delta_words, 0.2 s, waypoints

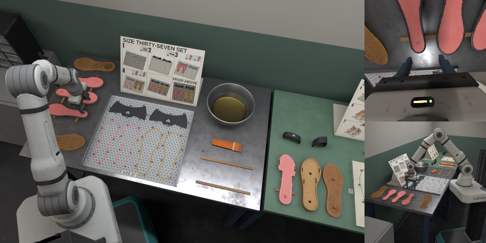R -487 1179 741, 2 100 0, 21 0 98, 70. Base. Camera 2105, 0 88 48, 100 0 0

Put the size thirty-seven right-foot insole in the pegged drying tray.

R left 55 up 1 near 2 ccw 1 B500500500
